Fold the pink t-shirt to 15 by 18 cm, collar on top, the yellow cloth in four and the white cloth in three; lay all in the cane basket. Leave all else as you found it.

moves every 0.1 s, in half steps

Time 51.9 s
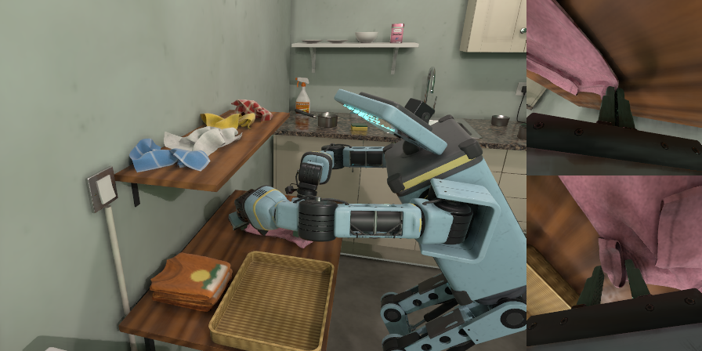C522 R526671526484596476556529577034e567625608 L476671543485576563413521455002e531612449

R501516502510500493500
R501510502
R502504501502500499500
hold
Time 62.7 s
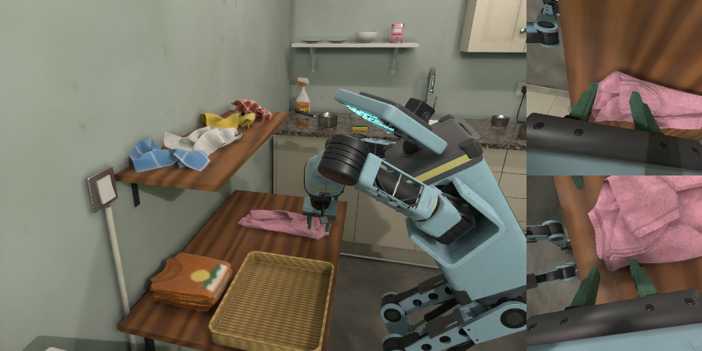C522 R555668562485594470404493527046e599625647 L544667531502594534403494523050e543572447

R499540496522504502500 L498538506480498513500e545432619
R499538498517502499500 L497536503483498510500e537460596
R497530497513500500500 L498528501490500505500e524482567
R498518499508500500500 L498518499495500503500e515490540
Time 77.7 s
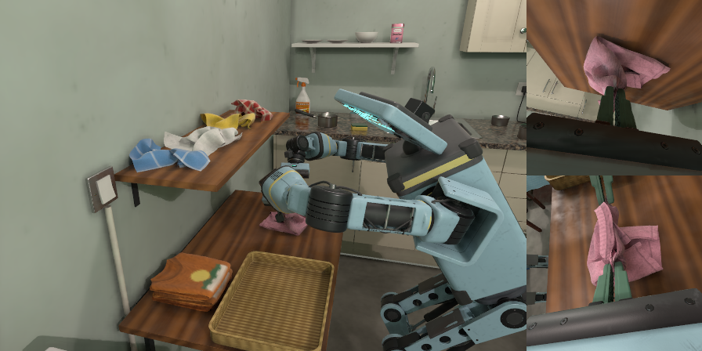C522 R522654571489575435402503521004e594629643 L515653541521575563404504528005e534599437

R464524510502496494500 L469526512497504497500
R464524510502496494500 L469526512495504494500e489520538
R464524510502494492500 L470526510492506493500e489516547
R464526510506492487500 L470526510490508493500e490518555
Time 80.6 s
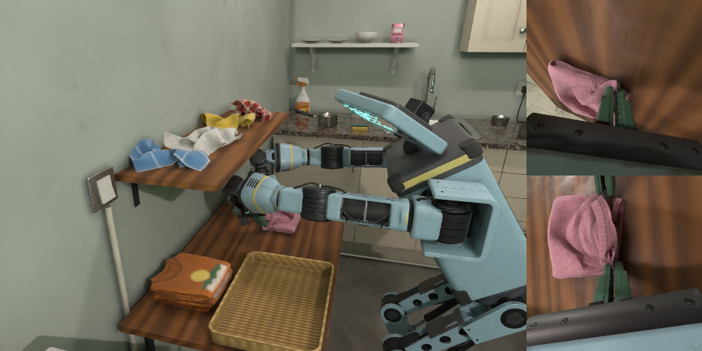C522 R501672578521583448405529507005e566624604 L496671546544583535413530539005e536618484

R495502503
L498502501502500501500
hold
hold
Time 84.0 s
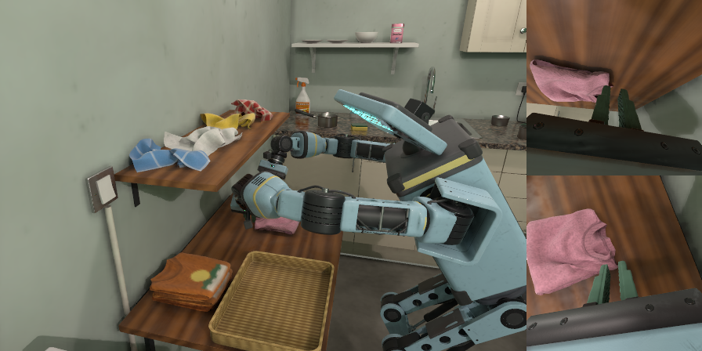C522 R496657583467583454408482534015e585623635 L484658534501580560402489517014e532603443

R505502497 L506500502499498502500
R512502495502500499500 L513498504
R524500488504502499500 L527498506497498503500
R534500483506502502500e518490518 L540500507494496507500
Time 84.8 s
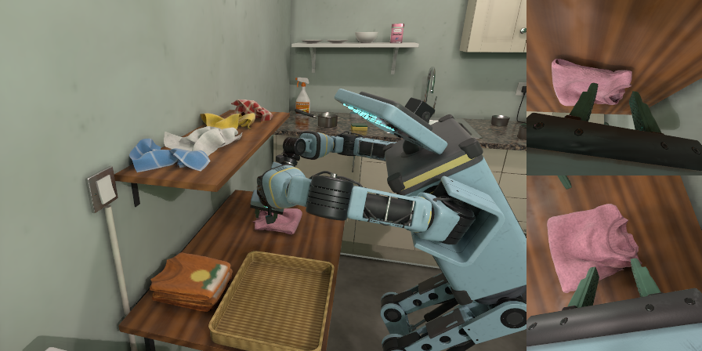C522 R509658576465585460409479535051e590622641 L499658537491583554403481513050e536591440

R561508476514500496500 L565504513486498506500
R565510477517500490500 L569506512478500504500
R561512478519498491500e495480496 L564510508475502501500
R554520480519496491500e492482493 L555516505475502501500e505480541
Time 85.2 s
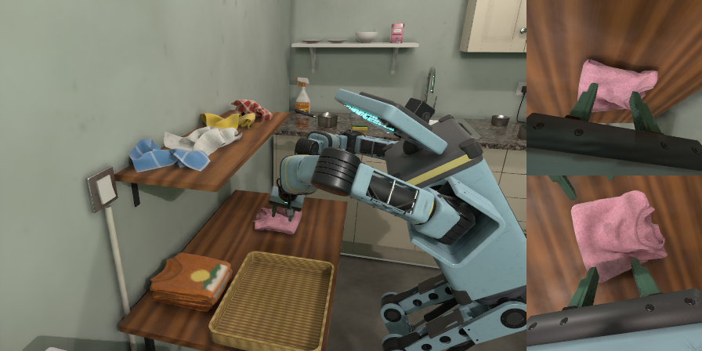C522 R522660570470591471408479532051e591619642 L514659540487590542403479515050e540579449

R536530485517498490500 L536526504477502500500e497500539
R517540492515498492500 L520536504482502499500e495508540
R506548495513498491500 L508546502484502499500
R503550497510500493500 L504552501487500500500
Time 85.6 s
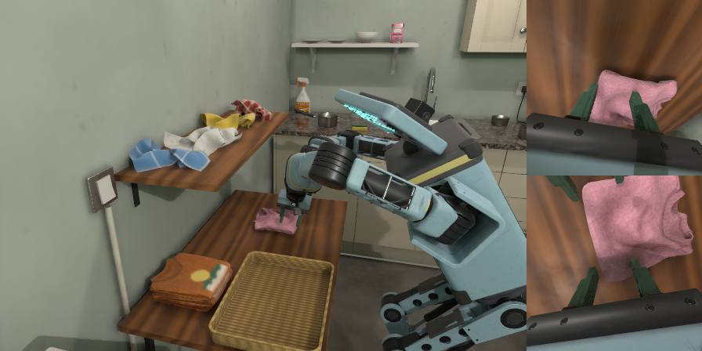C522 R527668568476595481406482529051e588619639 L519667540488595528404482519050e539580457

R502542499507500496500 L502544499492500500500
R500526500505500497500 L501528498
R500512500 L500512500498500499500
hold
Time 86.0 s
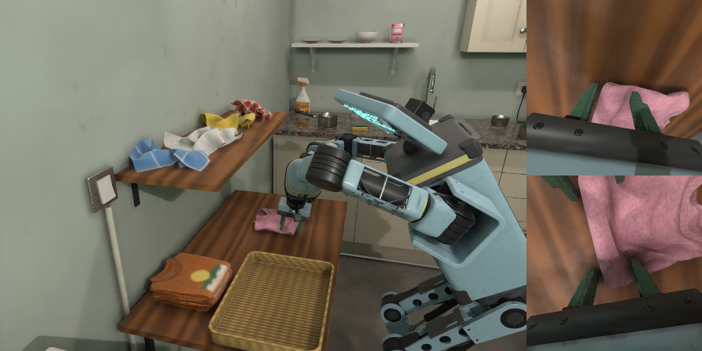C522 R527674568479597485405483528051e586622637 L519673540488596524404483520050e538583461

hold
hold
R500502500 L500502500
hold
L500504500
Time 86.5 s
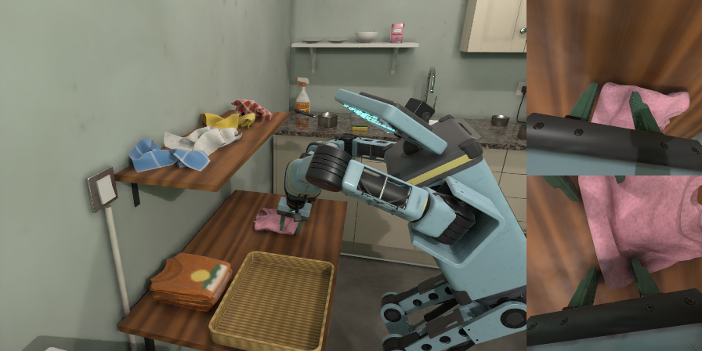C522 R527674568478596485405483528051e586622637 L519674540488596524404483520050e538583461

L499504502
L499504502
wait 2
R498502501499500502494 L498504501499500502495
R496502501501500504488 L495504503501500504489
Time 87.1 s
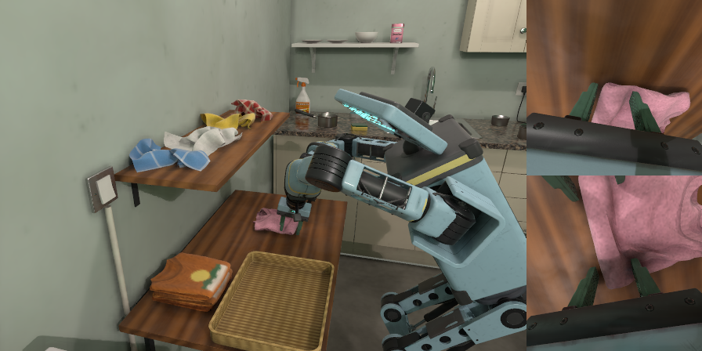C522 R527674568478596485406483528050e586622637 L519674540488596524404483520050e538583461

R496500501501500504500 L493504502503500505500
R494500500501500504493 L493502502503498505490
R493500502500502506500 L493502502502498507500e509482513
R495500503500502506494 L495502503502500507497e518466524
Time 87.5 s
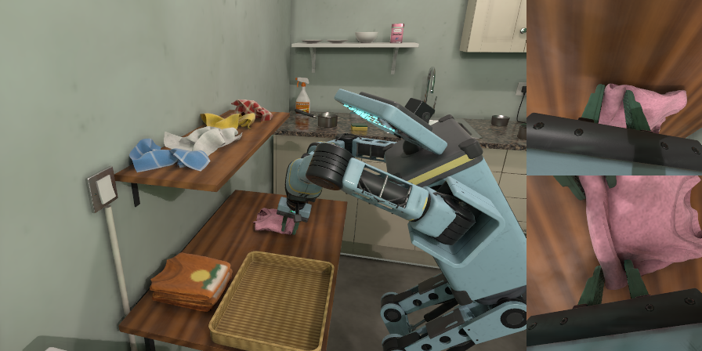C522 R526674568474595486406479528032e587622637 L518674540484595525404479519030e539581462

R495500503500502506500 L497504503502500507500e528454539
R493500502502502509494 L495502503502498507492e539446553
R493500502502502509500 L493502502502498507500e543448558
R495500503502502509494 L489500501502498509495e543456554
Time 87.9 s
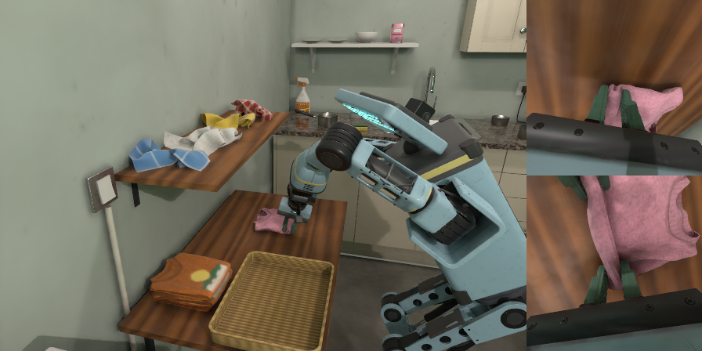C522 R525674568468594487408473529021e588622638 L518674541479594527405474518020e546570472

R496500501502502509500 L490500499502498509500e530472540
R493502502502502509494 L494498500503498505494e519484522
R494500500501502511500 L496498501501500502500
R496502501501502511500
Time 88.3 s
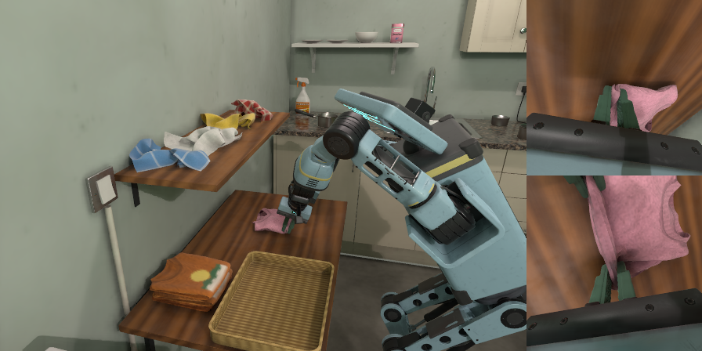C522 R524674569461591488411466530011e588622639 L516674541475593528406470517010e551566477

L498500501
hold
R499500502500500500496
L500500500500500500495
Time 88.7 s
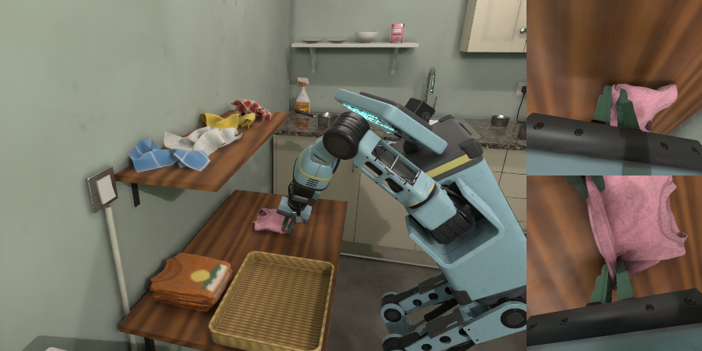C522 R524674569459590489412464531009e589623639 L516673541475593528406470517010e551566477

L500500500500500500495
R500502500 L500500500500500500495
hold
hold
hold
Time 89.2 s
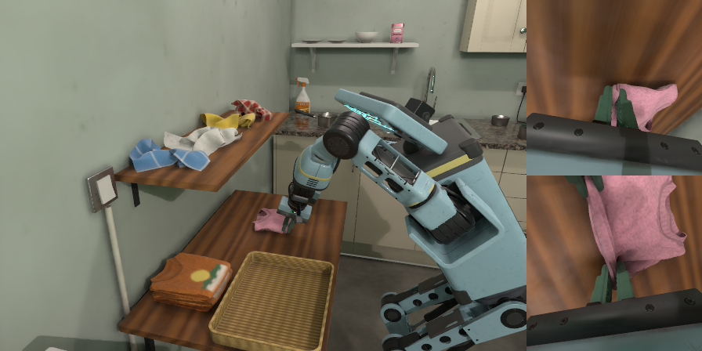C522 R524674569459590489412464531009e589623639 L516673541475593528406469517008e551566477

hold
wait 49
R502496499 L502498499
R504490499499500498500 L507490498
R511480497 L513480498502500499500
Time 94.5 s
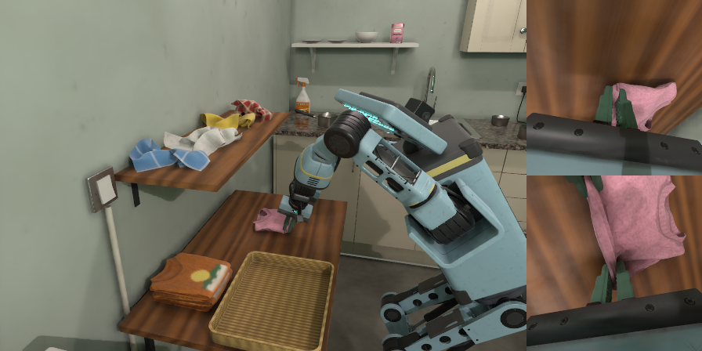C522 R525672569460591488412465531009e589622639 L517672541475593528406470517007e551565477

R516470496497498495500 L518470497
R518462495495498494500 L520460495502500499500
R520456495495498494500 L524454497503500497500
R519454493496498493500 L522454496e498490449
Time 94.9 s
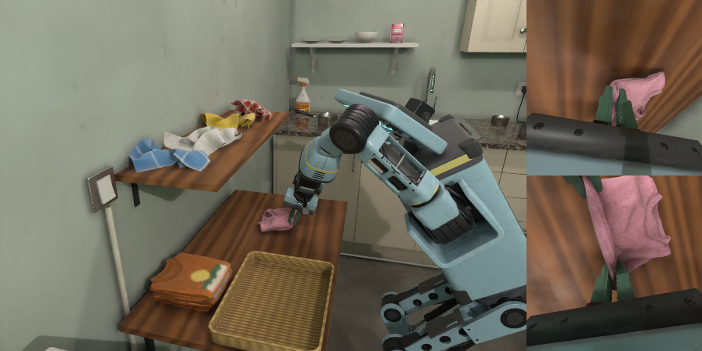C522 R529663567463592485410469531009e590619641 L522663540477592530406471516007e554560471

R517452492496498493500 L518452495503500497500e491498443
R512450493495498494500 L514450496504500495500e490502443
R512448495495498496500 L512446495502502494500e493504446
R510444495495500496500 L510446495502502494500e494506448
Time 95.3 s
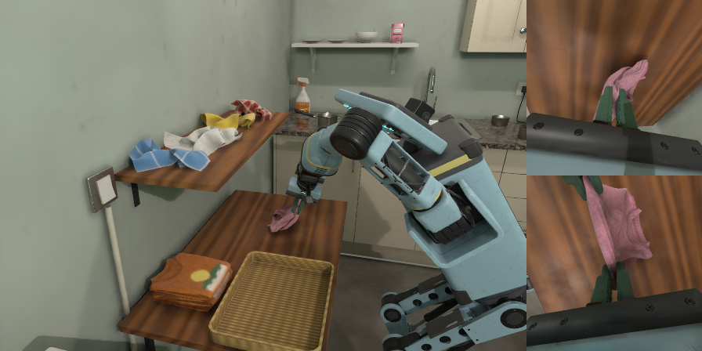C522 R532652566467592481409474531009e590614641 L525652539480593532405473517007e552560459

R509442490495500496500 L510442495502502494500e490510447
R508440488497498497500 L509442492502502494500e487516444
R508444488497498497500 L507444490504500495500e485526446
R506448487495498496500 L506446487504500495500e487526452
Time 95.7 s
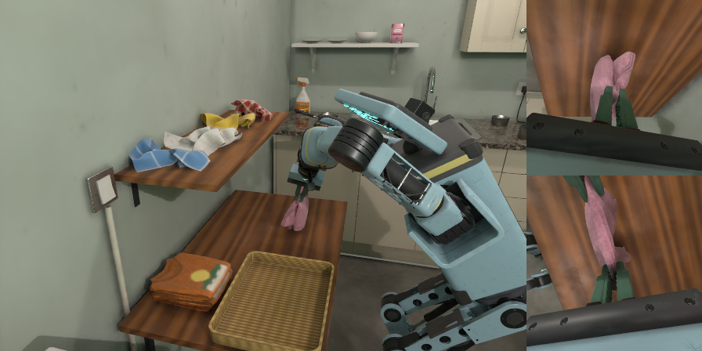C522 R533640563469592478408477531009e589608640 L527639537483592534404477516007e550564447

R504450487495498496500 L504450487502502494500e488522461
R504458487497498495500 L501458488502502494500e489522468
R501466484497500497500 L500466487e487526471
R497472480496500499500 L498472485503500497500e489526472
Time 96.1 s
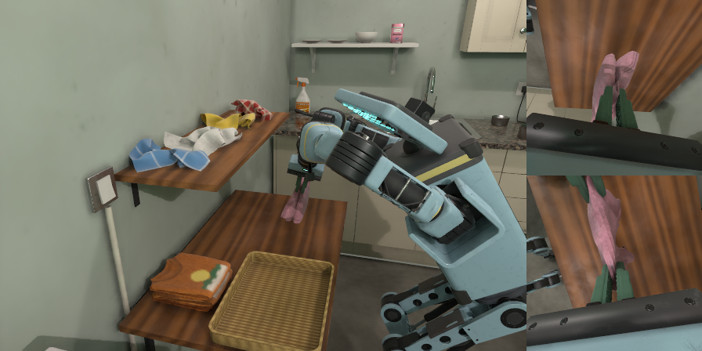C522 R533631560471592475407480531009e588603637 L527630534487593535404480517007e547569440

R495476480 L495478480502500499500e492526471
R493480473 L493480473502500501500e493526467
R491482466498500501500 L492482469502500501500e494528463
R489482459 L488482461502500501500e495532459
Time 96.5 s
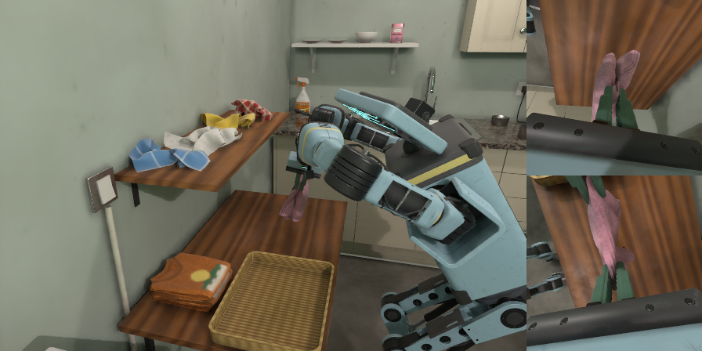C522 R532626554471592473407480531009e584600633 L525626527487592537404479517007e545574432

R488484457499500502500 L488484457502500501500e498532456
R485484450499502502500 L485484452e507522454
R483486445497502503500 L484486447502500501500e508528452
R481490442 L481488442e508534450
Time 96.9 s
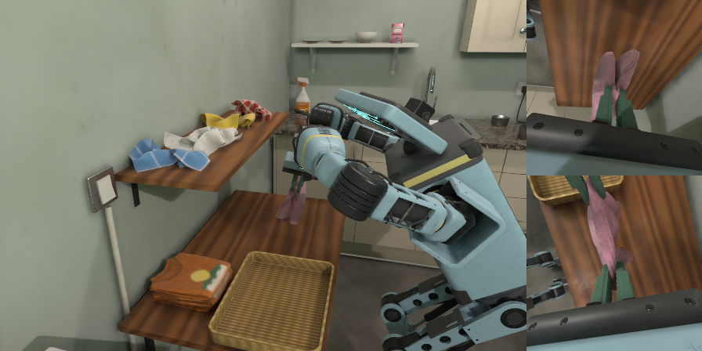C522 R528623542469591473408478532009e578597624 L522622516486591539404478516007e546581422

R479492442 L480492440502498501500e512530451
R481494442499500502500 L481496444e517520455
R483496449 L483496451
R487498465 L487498465
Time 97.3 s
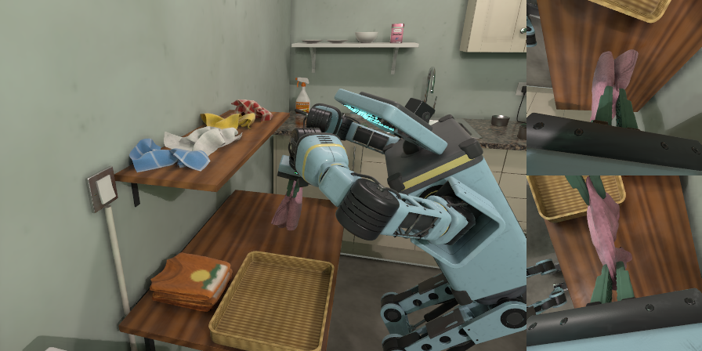C522 R524622531469591473408478532009e573595614 L517621505485591539404478515007e549586412

R492498479 L491498481
R496500491 L496500493
R499500498 L499500498
hold
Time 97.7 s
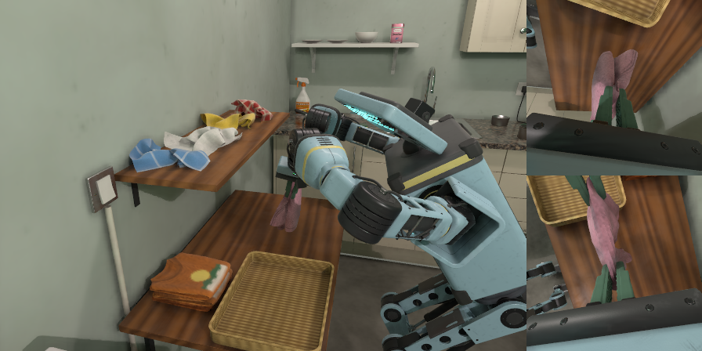C522 R523622529468591472408478532009e571595611 L517621503485591539404478515007e550587411

hold
hold
hold
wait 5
L500500500502500501500
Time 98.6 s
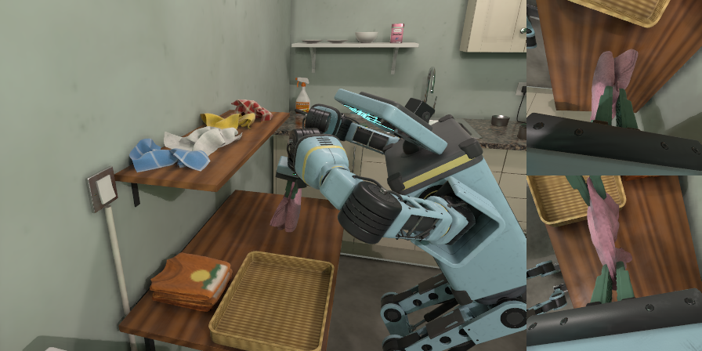C522 R523622529468591472408478532009e571595611 L517621503485591539404478515007e550587411

B500505500
B500512500
L499500496500500500500 B500520500
B500526500
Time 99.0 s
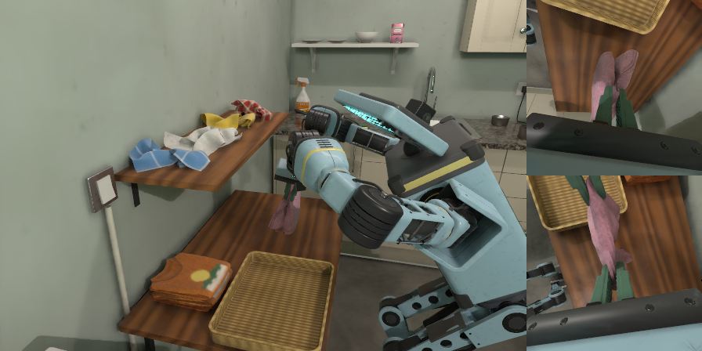C522 R522622523468591472408478532009e570595606 L515621497485591539404478515007e549587406

B500530500
L500500500 B500532500
B500530500
B500527500
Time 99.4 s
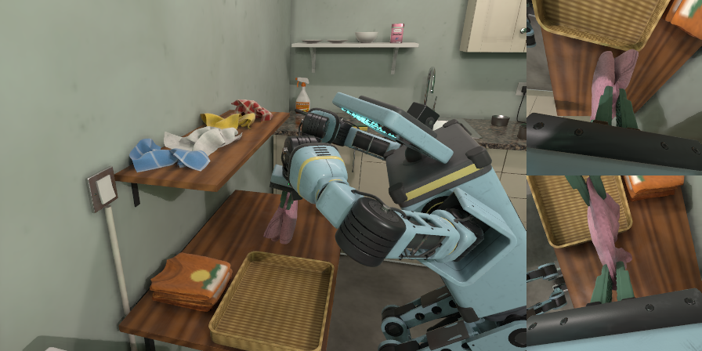C522 R518622510468591472408478532009e567595593 L512621484485591540404478515007e546587393

B500521500
B500514500
B500507500
hold
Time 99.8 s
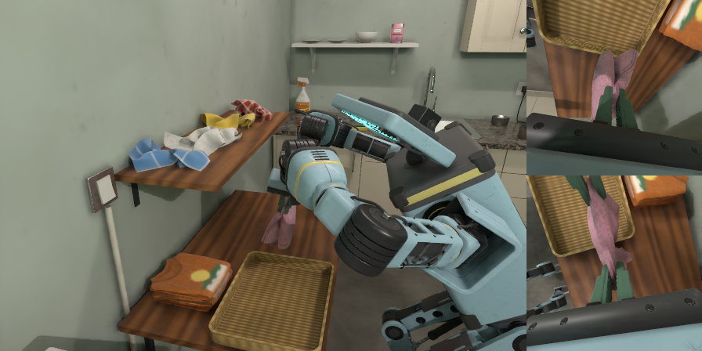C522 R517622504468591473408478532009e565595587 L510621478485591540404478515007e544587386

hold
hold
hold
hold
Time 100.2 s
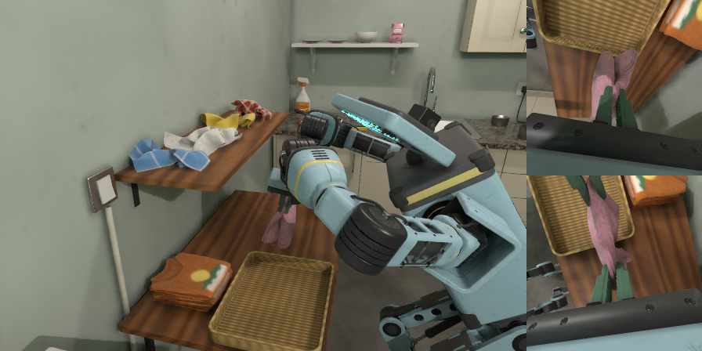C522 R517622505468591472408478532009e565595587 L511621479485591540404478515007e544587386

hold
R499500496 L499500496
R497500489 L497500489
R494498477499500502500 L493498475502500501500
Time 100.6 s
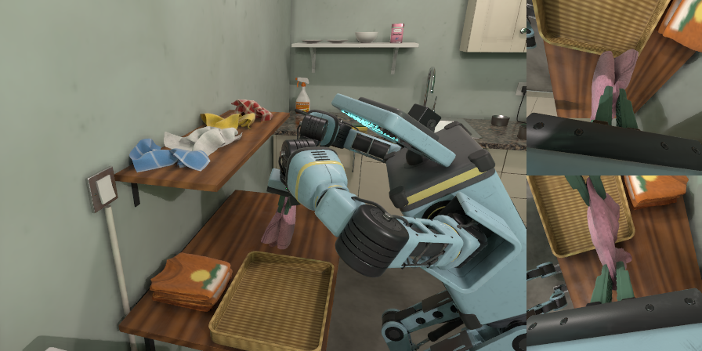C522 R516622503468591472408477532009e565595586 L510621477485591540404477515007e544587385

R491498468 L489498466501500502500
R486498461499502502500 L486498461501498502500
R485498458499502504500 L485498460501498502500
R485498460501502504500 L485500460501500502500e512526474
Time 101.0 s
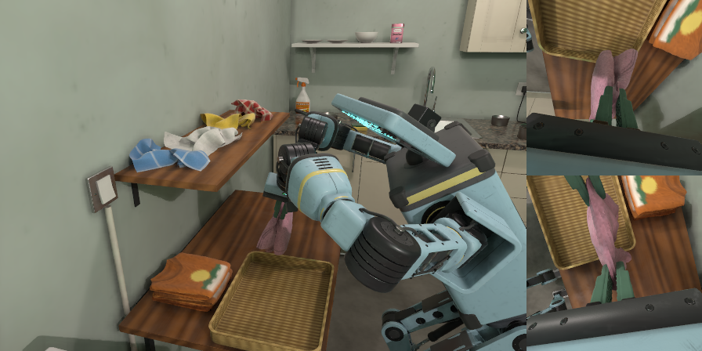C522 R514621495466590472409476533009e562594579 L507621469483590541404475514007e547591380

R483498464501502504500 L484500462501500502500e511526476
R483498466 L481500465501498502500
R484500468499500504500 L482498470501498502500
R484502470498502506500 L483502472501498504500
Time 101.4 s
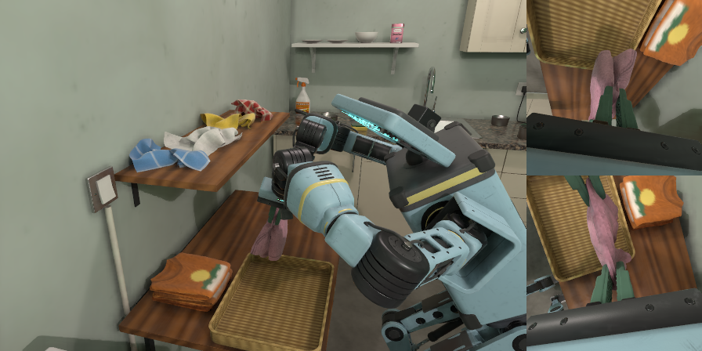C522 R510621488463589473410473534009e560593571 L503621461481589542404473513007e550595375

R481506474500504506500 L481506474502498507500
R474516476502504509500 L476516474504496509500
R473528478501504511500e494506477 L471528477503496511500
R475534485501504511500e496506486 L475534486501496511500
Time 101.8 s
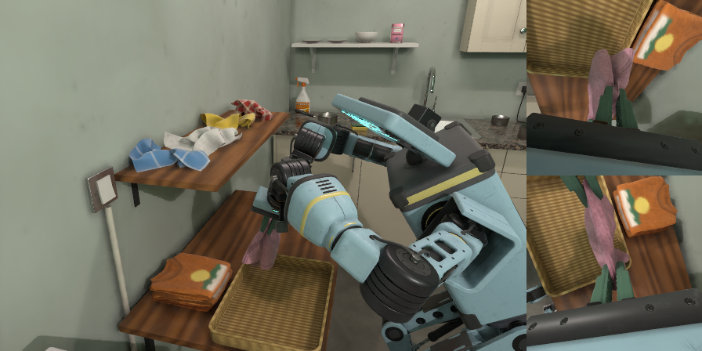C522 R504626482457587475413467536009e559594565 L498625456474586543406466510007e553598371

R481534492503504511500 L481534494502496509500
R485538500504504509500 L485538500502496509500
R489540503503502505500 L489540503500498508500
R491542504503502505500 L491542502500498506500
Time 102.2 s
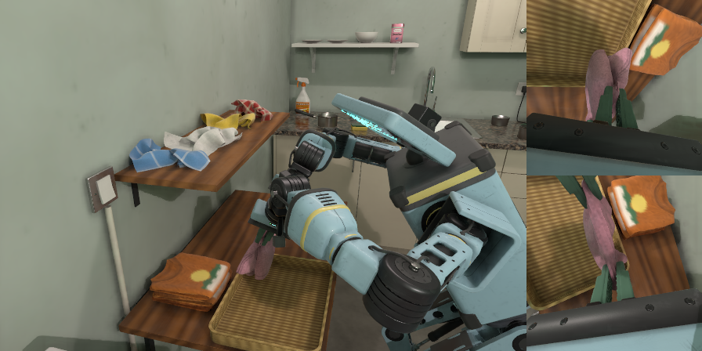C522 R501634482451585478416461537009e558597564 L494633456467584542408461508007e553602370

R493542502503502505500 L496542501501498504500
R502540499 L502542499499498502500
R509540498502500499500 L509540498498500499500
R513538498 L513538498496500499500
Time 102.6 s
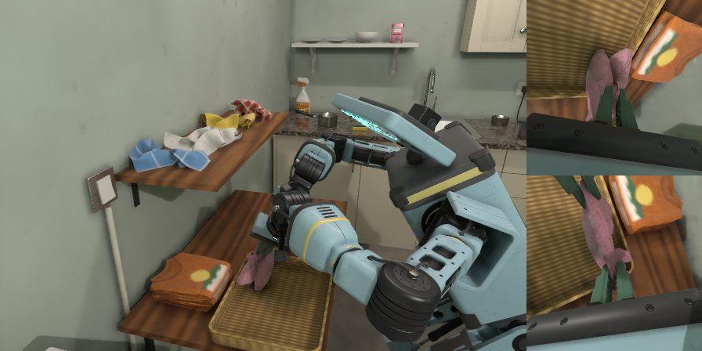C522 R502643482450585480416459536009e557601565 L495642456466585541409460508007e554605368

R518538497501500496500e498510499 L518538497496500499500
R520536495502500499500 L522534496
R523530494502500499500 L525530493498500501500e514506489
R527528493502500499500 L528528491e516504488
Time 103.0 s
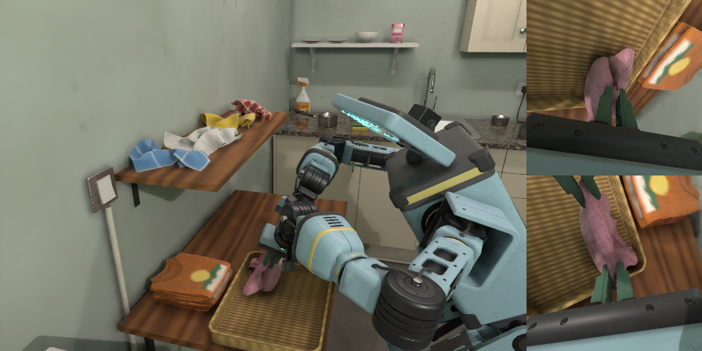C522 R507651481452586481416460536009e557604565 L500650455466585539409460508007e556607366

R531528494502500499500 L529528492498500499500
R533528493 L533528493498500499500
R533526493502500501500 L534526491498500501500
R534526491504500499500 L534526491
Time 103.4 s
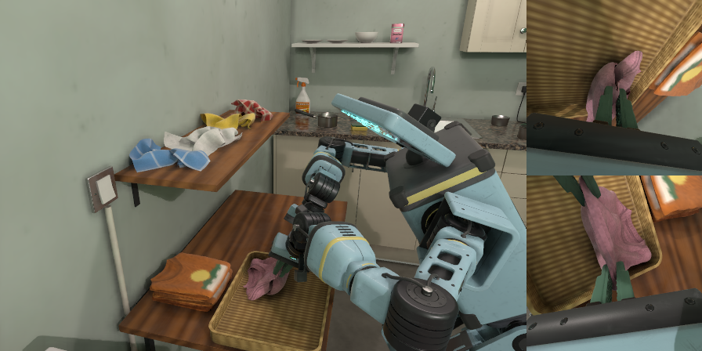C522 R514657479452586483415460535009e557606564 L507656453466586538409460509007e560610363

R534526491 L533526493498502499500
R531528492 L531528492
R531528494 L531528492498500499500
R531526494502500501500 L531526492
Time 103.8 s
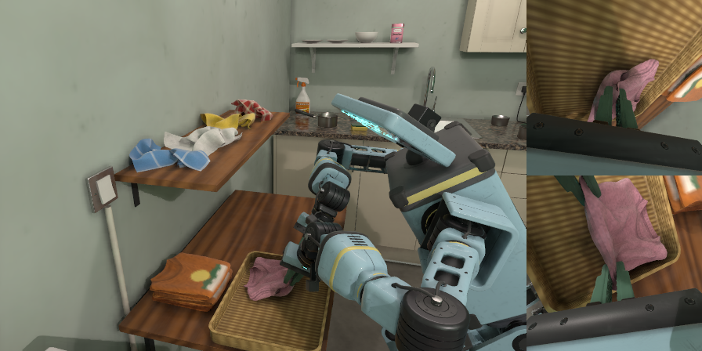C522 R521663478452586484415460535009e556608563 L514662451466586537409460510007e564612361

R531526492 L531526492498500501500
R531526492502500499500e499502489 L531526492498500501500
R531524492502500499500 L531524492498500499500
R529520494502500499500 L531520492498500499500
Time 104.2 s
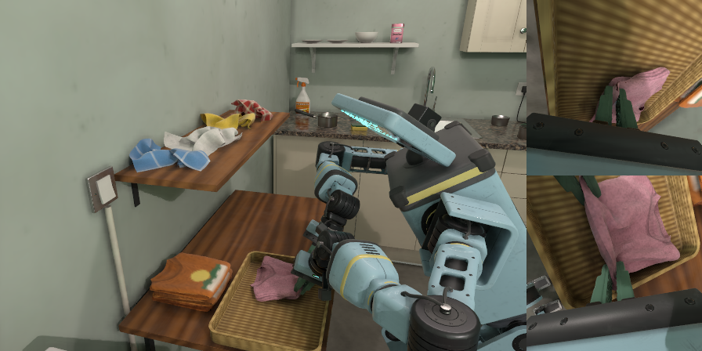C522 R528668476453587485415459534009e556609560 L521667449466587536409460511007e567614358

R526518495502500499500 L527518493498500501500
R520512495 L520512495
R511506497 L511508497498500499500
R504502499
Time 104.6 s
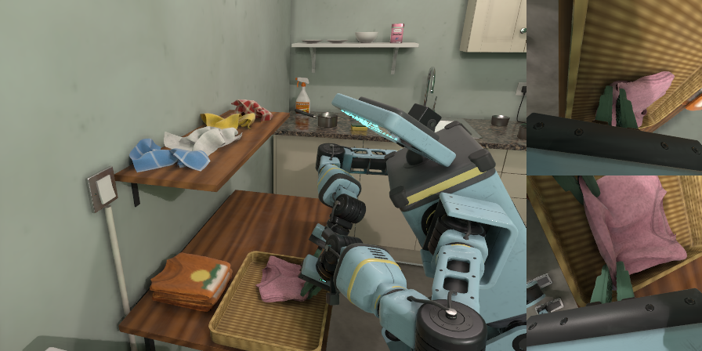C522 R531670475453587486415460534009e556611559 L525670448465587535409459511007e570615357

hold
hold
R502504499502500501500 L502502501
R505508497 L502506501
R505510497 L502508499
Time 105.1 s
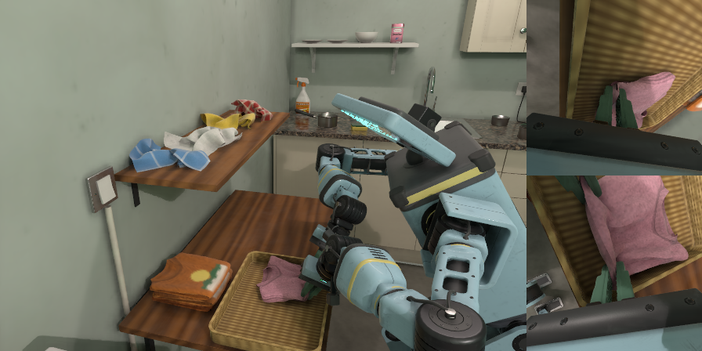C522 R532671475453587487415459533009e556611558 L525670449465587535409459511007e569615357

R504508499 L502508499
hold
R500502500 L500502500
hold
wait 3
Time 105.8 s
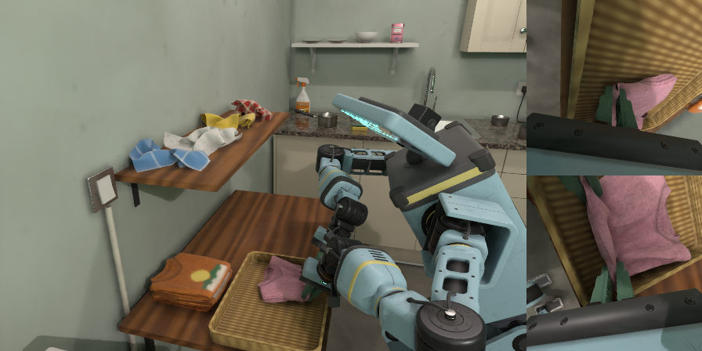C522 R532672474453587487415459533009e556612558 L525671448465587535409459511007e570616357

R500500500499500496511 L502500501499500496513
R500500500498498493500 L504500499498502493500
R500500500496498491500 L504498499498502491500
R500500500496498491500 L502498501498502491497
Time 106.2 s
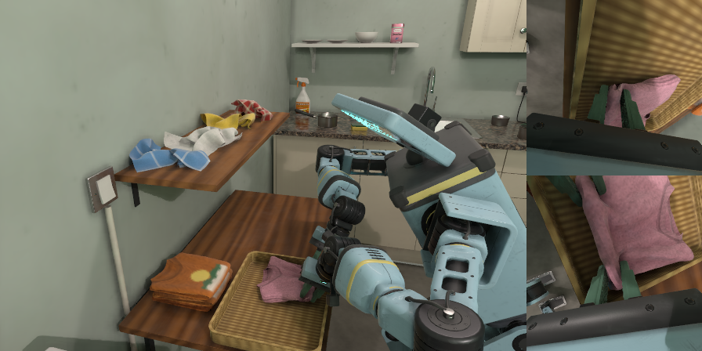C522 R532672474457589485413463533020e556612559 L526671448469589534408464512020e569615357

hold
hold
hold
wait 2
R502498499499498498500 L502500499499500498505
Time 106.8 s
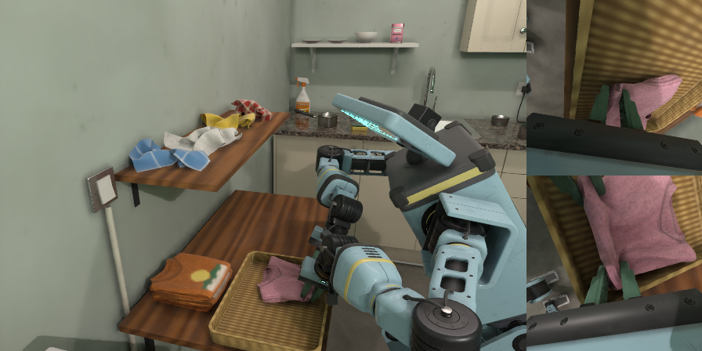C522 R532672474459590484412466533020e556613560 L526671448472590534407466513017e568615358

R507496498498498493500 L507498498498502493500
R513490498498496487500 L511492497498504487500
R518482497497494482500 L516482496497506482497
R520468495495492480500 L518466495495508480500
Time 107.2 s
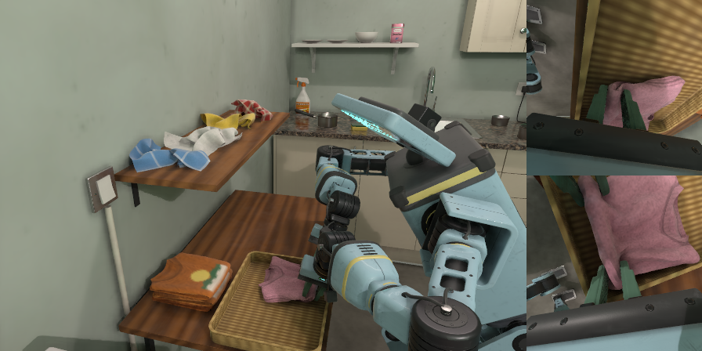C522 R535670474467593481408474531020e556613561 L528669448481593533405474516020e567614358

R520456497494494477520 L517454492494508479520
R514448502495498482500e500498506 L509452490492506483500e490476507
R505448510493502488500e503478518 L499458489493504488500
R497454526493508494500 L478466481492502493500
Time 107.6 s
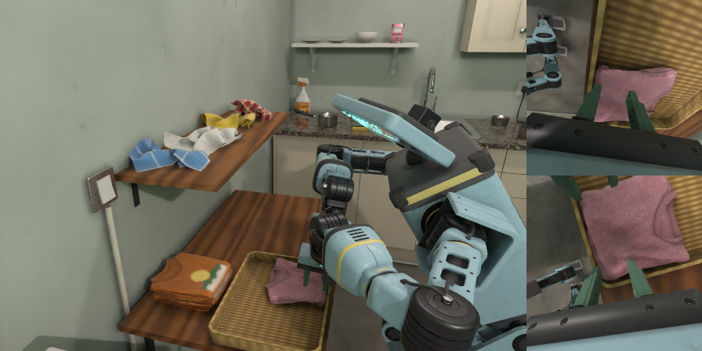C522 R538659474480595476405488530040e556611564 L530659446494596529403487522040e565610360

R489458538492514498500 L457476475490500497500
R484464549492516498500 L445484474489500501500
R482468555492516498500 L442490477489500501500
R486474554492514498500 L448496485487500500500
